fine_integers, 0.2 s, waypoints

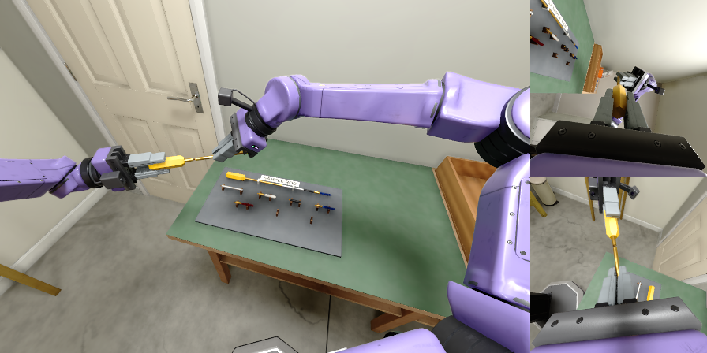R 529 8 303, 18 70 -69, 97 0 25, 6. L 532 143 296, 0 -100 0, 5 0 100, 22. Base. Head -12 47. Camera 128 -16 638, 67 -14 -73, -21 -98 0
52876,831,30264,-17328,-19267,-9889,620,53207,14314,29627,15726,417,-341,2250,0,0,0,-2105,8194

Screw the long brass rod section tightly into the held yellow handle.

52827,1250,30293,-17329,-19259,-9912,38,53192,14293,29641,15722,415,-343,44,-6,0,-4,-2101,8194
